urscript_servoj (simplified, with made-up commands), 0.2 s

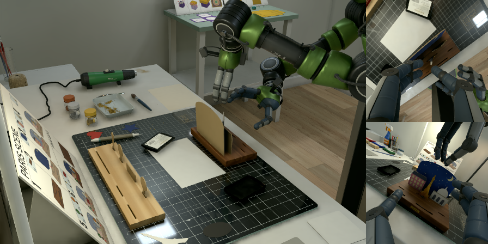R joints -8 -30 93 75 -67 -43, 319 -1 101, 69 72 -7, 64 -57 52, 99, tips 0 -59 146, 12 57 146, -12 57 147. L joints -20 -7 119 36 -101 101, 393 51 174, 14 4 -99, -29 -95 -8, 16, tips 0 17 145, 12 -16 146, -12 -16 146. Torso joints 702. Base. Camera 466 1067 634, 3 -88 -47, -100 -4 0
right: servoj([-0.1449, -0.5300, 1.6303, 1.3173, -1.1622, -0.7570])
right: rq_move(55)
right: set_thumb([0.000, -0.059, 0.146])
right: set_index([0.012, 0.057, 0.146])
right: set_middle([-0.012, 0.057, 0.147])
left: servoj([-0.3544, -0.1232, 2.0775, 0.6217, -1.7574, 1.7678])
left: rq_move(223)
left: set_thumb([0.000, 0.017, 0.145])
left: set_index([0.012, -0.016, 0.146])
left: set_middle([-0.012, -0.016, 0.146])
set_torso([0.702])
set_base([0.000, 0.000, 0.0000])

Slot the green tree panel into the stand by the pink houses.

right: servoj([-0.0857, -0.5474, 1.7119, 1.1092, -1.2294, -0.8166])
right: rq_move(53)
right: set_index([0.012, 0.058, 0.146])
right: set_middle([-0.012, 0.058, 0.147])
left: servoj([-0.3504, -0.0694, 2.0547, 0.5355, -1.9146, 1.4355])
left: rq_move(220)
left: set_thumb([0.000, 0.018, 0.145])
left: set_index([0.012, -0.017, 0.146])
left: set_middle([-0.012, -0.017, 0.146])
set_base([0.000, 0.000, -0.0001])
